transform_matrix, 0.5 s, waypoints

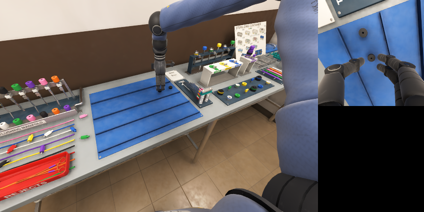R 801 -195 52, 0 0 -100, -99 17 0, 34, tips 0 -29 177, 15 27 178, -15 28 178. Base. Head -14 44. Camera 137 -25 537, 69 -17 -70, -24 -97 0
matrix: -0.167 -0.986 0.001 0.801 -0.986 0.167 0.000 -0.195 0.000 -0.001 -1.000 0.052; gripper: 0.034; thumb: 0.000 -0.029 0.177; index: 0.015 0.027 0.178; middle: -0.015 0.028 0.178
base: 0.000 0.000 0.000
head: -0.246 0.770

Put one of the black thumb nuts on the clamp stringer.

matrix: -0.166 -0.986 0.007 0.801 -0.986 0.166 -0.002 -0.195 0.001 -0.007 -1.000 0.025; index: 0.015 0.027 0.179
head: -0.244 0.771
